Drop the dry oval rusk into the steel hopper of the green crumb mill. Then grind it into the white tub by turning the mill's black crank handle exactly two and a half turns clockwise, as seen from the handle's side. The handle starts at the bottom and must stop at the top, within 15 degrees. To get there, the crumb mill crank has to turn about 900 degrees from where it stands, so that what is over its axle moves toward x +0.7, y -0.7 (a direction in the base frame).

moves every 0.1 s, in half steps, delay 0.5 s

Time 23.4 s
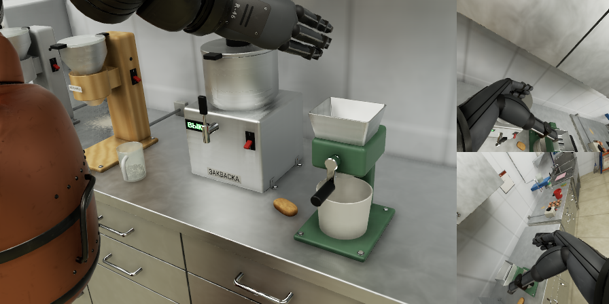C526 R518524383529524593586536464080t513490603i518589604m503590605r489590602e427453350 L463509525588521457463473411081t513510603i518411604m503411605r489410602e363446491

hold
R500502500 L500502500
R500512500e500512500 L500512500e500512500
R500524500e498526500 L500524500e498526498
R500534500e498536500 L500536500e498538498
R500542500e502542500 L498542500e502540502
R500550500e506544500 L498550500e506540506
R500548500e506544500 L500548500e506540504
R500542502e500542500 L502542500e502540502
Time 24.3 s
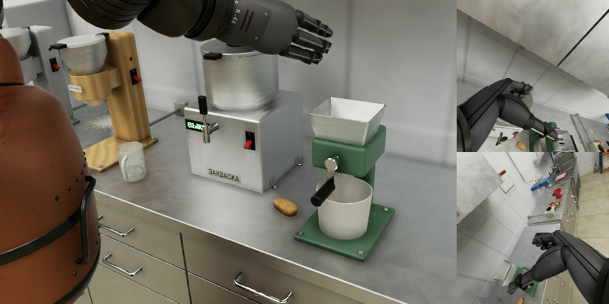C526 R518526383529524593586536464080t513490603i518589604m503590605r489590602e427454350 L463511525588521457463473411081t513510603i518411604m503411605r489410602e363446491

R498540500e500540500 L500540500e500540500
R498540500e500540500 L498540500e500540500
R498540500e500540500 L498540500e500540500
R500538500e498540500 L500538500e498540498
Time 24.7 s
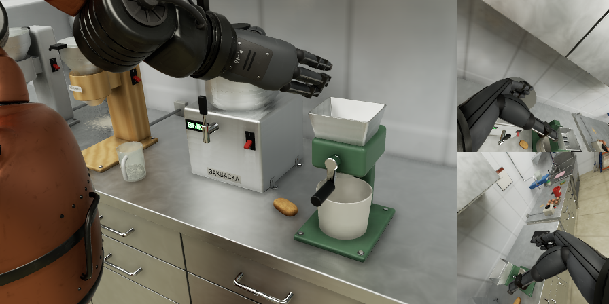C526 R518536383529524593586536463080t513490603i518589604m503590605r489590602e428463350 L463521525588521457463473411081t513510603i518411604m503411605r489410602e364455492

R500540500e500540500 L500540500e500540500
R500538500e498540500 L500538500e498540500
R500538500e498540500 L500538500e500540500
R500538500e500540500 L500538500e500540500
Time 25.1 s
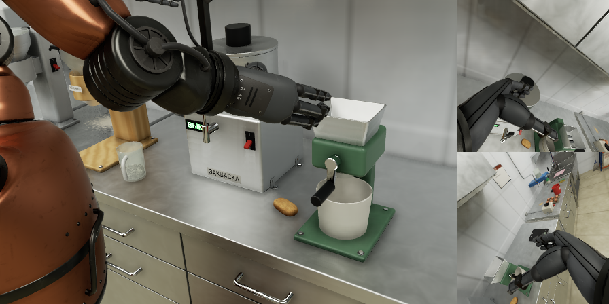C526 R518545383529524593586536464080t513490603i518589604m503590605r489590602e428472350 L463530525588521457463473411081t513510603i518411604m503411605r489410602e364464492

R500538500e500540500 L500538500e500540500
R500538500e498540500 L500538500e500540498
R498536500e496540500 L498536500e496542498
R498530500e492536503 L498530500e490542495
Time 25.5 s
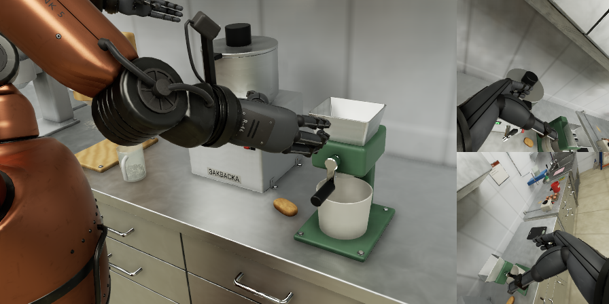C526 R518554383529524593586536464080t513490603i518589604m503590605r489590602e428481350 L463539525588521457463473411081t513510603i518411604m503411605r489410602e364473492

R500518500e494526502 L500518500e492530495
R500506500 L500506500
hold
hold
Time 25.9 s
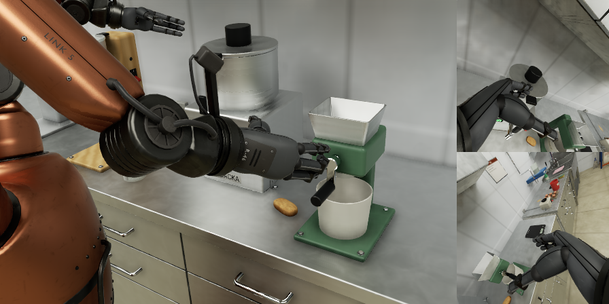C526 R518563383529524593586536464080t513490603i518589604m503590605r489590602e428490350 L463548525588521457463473411081t513510603i518411604m503411605r489410602e364482492

hold
hold
hold
Rr500498500
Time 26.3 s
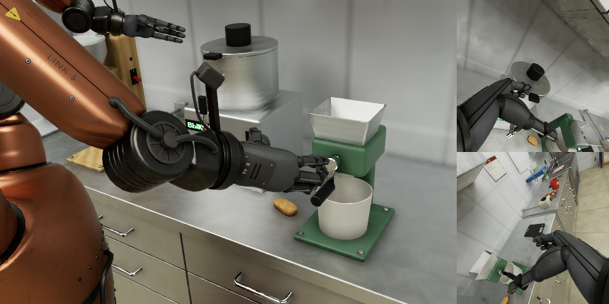C526 R518566383529524593586536464080t513490603i518589604m503590605r489590602e427495351 L463551525588521457463474411081t513510603i518411604m503411605r489410602e363488491

Ri501500500m501500500r500479500
Ri502500500r501454487
Rm502500500r502451465
Rr502468455
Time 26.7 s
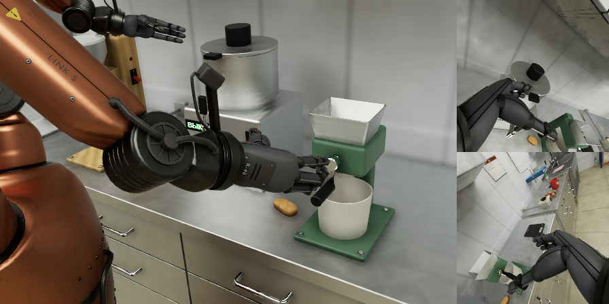C526 R518566383529524593586536464080t513490603i518589604m503590605r489590602e427495351 L463551525588521457463473411081t513510603i518411604m503411605r489410602e363488491

Rr501491470
Rr501499487
Rr500500496
R500502502
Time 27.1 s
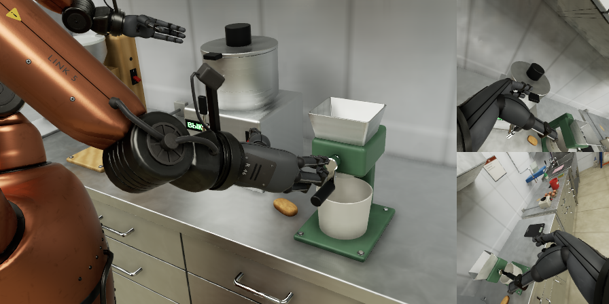C526 R518566383529524593586536464080t513490603i519589604m504590605r490554596e427495351 L463551525588521457463473411081t513510603i518411604m503411605r489410602e363488491

R497510516496496498500
R497522534494492496500
R496532550490490495500
R492538561487486493500t500501500m500499500
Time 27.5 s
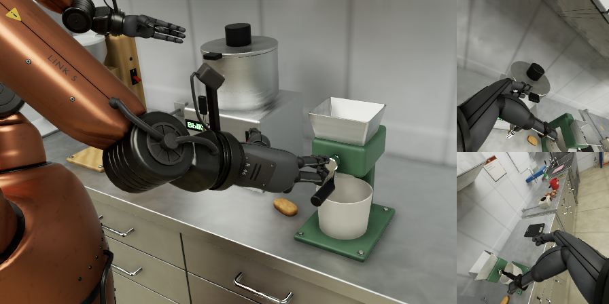C526 R518566383529524593586536464080t513489603i520589604m505590605r492534557e427495351 L463551525588521457463473411081t513510603i518411604m503411605r489410602e363488491

R491544571483482491500
R492550579481480489500t500503501i500498501m500498500
R492550583479478488500t500500501i500499500m500499500
R492550583479476488500
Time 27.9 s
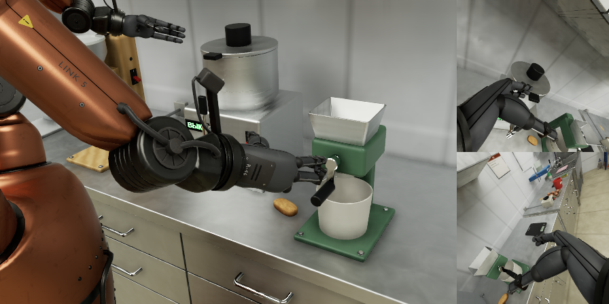C526 R517570388526527593588534466080t513489603i520589604m505590605r491534556e429496351 L463551525588521457463473411081t513510603i518411604m503411605r489410602e363488491

R492550581477476488500
R492548579477476488500t500501501i500502500
R492548579477476488500
R492548579477476488500t500502501i500501500m500499500
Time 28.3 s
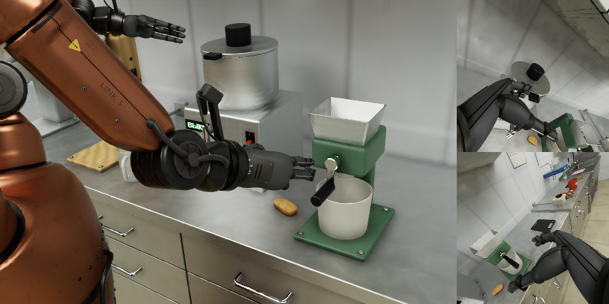C526 R516581404515538591594523475080t513491604i520588605m505588605r491534556e437499354 L463551525588521457463473411081t513510603i518411604m503411605r489410602e363488491

R492548579479476488500t500500501e537522565
R490548581479476488500t500501500
R490550583477476488500t500499500
R490550583477478488500t500501500m500499500
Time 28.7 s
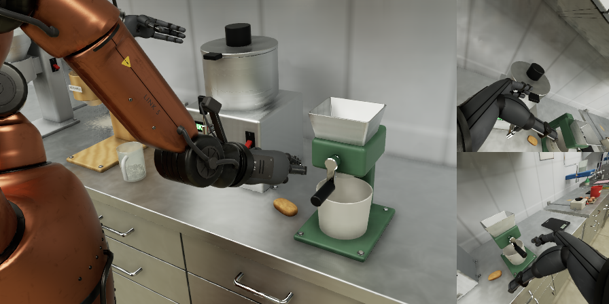C526 R514592422502552585599511490080t513491604i519586605m505588605r491534556e448504362 L463551525588521457463473411081t513510603i518411604m503411605r489410602e363488491

R490550583479478488500t500506501i500499500m500497500r500500499
R490552583481480489500t500500501i500501499m500499500
R492550581483482491500t500505501i500499500m500497500r500500499e508534586
R494548577485484491500t500497500i501504499m500499500
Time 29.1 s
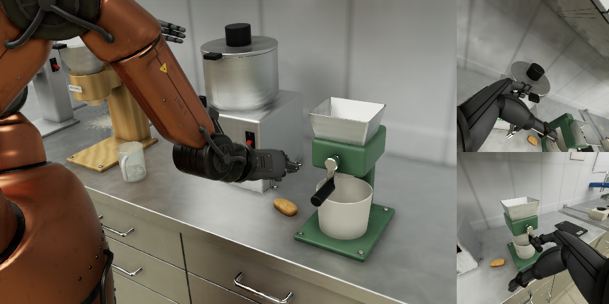C526 R512604440493566575600502508080t513492604i519586605m505587605r491534556e456509376 L463551525588521457463473411081t513510603i518411604m503411605r489410602e363488491

R497550574492490495500t500504501i501502499m500497500
R503554572496498498500t500496499i501504499m500501500r500500501
R511560571t500504501i500499500m500498500r501500500
R519562569t500498500i500501500m500501500r500500501
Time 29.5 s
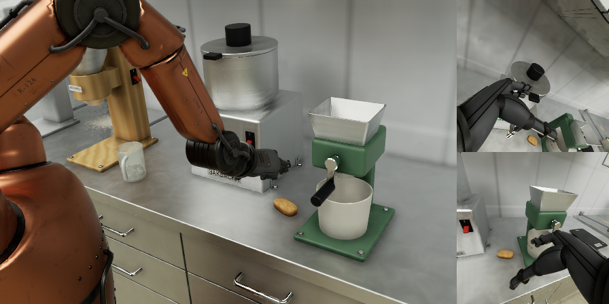C526 R510616458487578562597496525077t513495604i519583606m505585605r491534555e461516393 L463551525588521457463473411081t513510603i518411604m503411605r489410602e363488491

R524558558m500501500
R525552546t500498499m500501500
R523542534t500499500i500499500
R520530525
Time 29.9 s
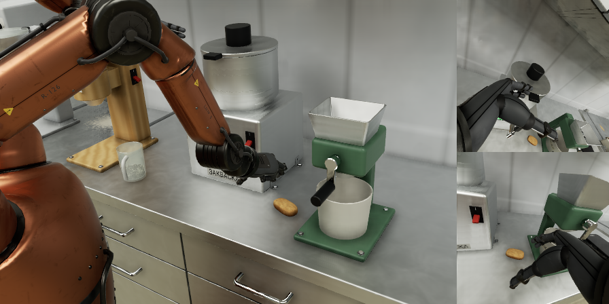C526 R510628475486582556595495531077t513495605i520585606m505584605r492534555e463526409 L463551525588521457463473411081t513510603i518411604m503411605r489410602e363488491

R511514513
hold
hold
hold
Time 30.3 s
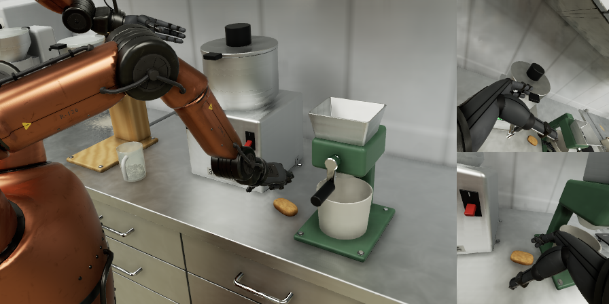C526 R515640487486582556595495531077t513495605i520585606m505584605r492534556e466542418 L463551525588521457463473411081t513510603i518411604m503411605r489410602e363488491

hold
R509514507498500498500t500503500i500497500
R519528517496500498500t500504501i500498500m500497500r500500499
R526542524494500498500t500503500i500497500m500495500
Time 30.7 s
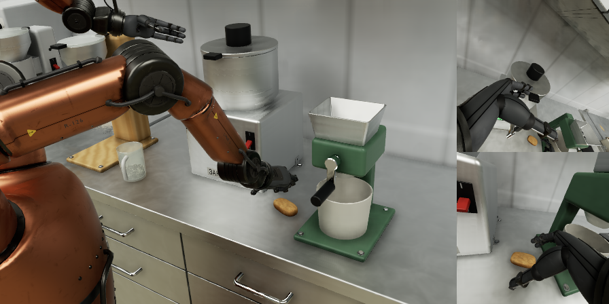C526 R517643489486582556595495531077t513494605i520584606m505584605r491534556e467549420 L463551525588521457463473411081t513510603i518411604m503411605r489410602e363488491

R530550528492500497500t500503499i500496499m500495500
R528554524494498496500i500496500m500495500
R521550516t500502499i500496500m500495500
R515542507t500501500i500499500m500499500
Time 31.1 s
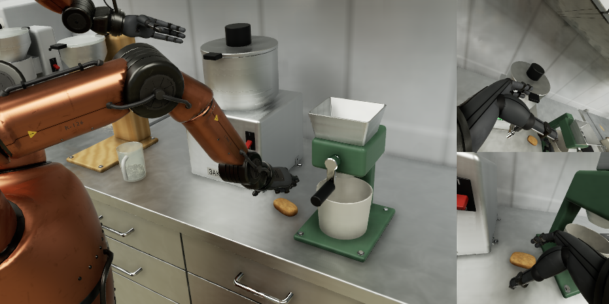C526 R519645490487583555595495531074t513496605i520582606m505584605r491534556e466550420 L463551525588521457463473411081t513510603i518411604m503411605r489410602e363488491

R506530504t500506501i500496500m500497500r500500499
R502516502t500502500i500501500m500499500r500500501
Rt500505500i500499500m500497500r500500499 L498500500
R500500500498500500500t500499500m500499500r500500501
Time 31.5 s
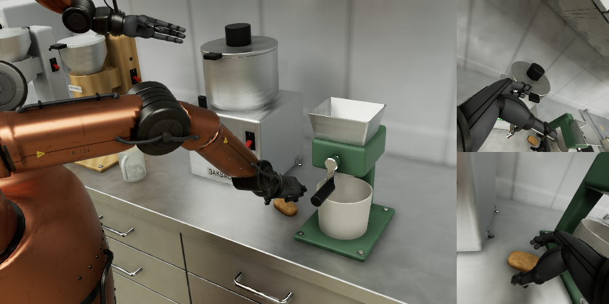C526 R525656496487585551595495532065t513500604i520578605m505578605r491534555e467567421 L463551525588521457463473411081t513510603i518411604m503411605r489410602e363488491

Rt500504500i500496500m500495500
Rt500504500i500495500m500495500
Ri500495500m500495500
Rt500504500i500495500m500495500
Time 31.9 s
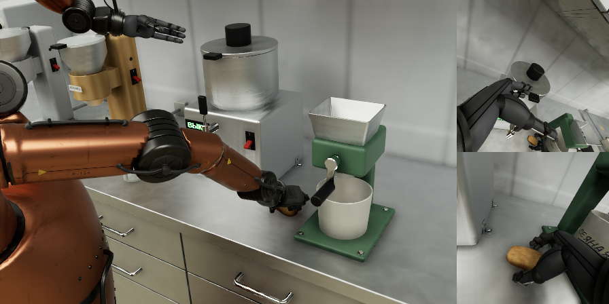C526 R526662496488585551595495532059t513504605i520576605m505575605r492534555e467578419 L463551525588521457463473411081t513510603i518411604m503411605r489410602e363488491

Rt500504500i500495500m500495500
Rt500504500i500495500m500495500
Rt500504500i500495500m500495500
Rt500504500i500495500m500495500
